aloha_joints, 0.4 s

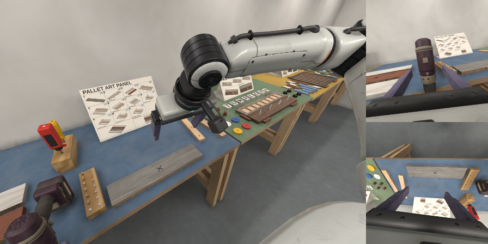R joints 125 52 -106 129 84 -82 80, 457 -212 303, 50 -7 -86, 9 100 -2, 119. L joints 38 54 -113 119 -68 -89 -60, 414 212 87, 100 -7 -2, -7 -100 0, 100. Torso joints 377. Base. Head -31 36. Camera 145 -46 583, 69 -42 -58, -52 -85 0
[0.657, 0.937, -1.979, 2.073, -1.193, -1.556, -1.048, 0.78, 2.187, 0.914, -1.857, 2.244, 1.464, -1.434, 1.404, 0.93, 0.377, 0.000, 0.000, 0.000, -0.548, 0.621]

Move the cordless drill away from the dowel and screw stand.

[0.729, 0.909, -1.954, 2.016, -1.108, -1.488, -1.025, 0.78, 2.186, 0.914, -1.858, 2.245, 1.462, -1.433, 1.405, 0.93, 0.378, 0.000, 0.000, 0.000, -0.548, 0.621]
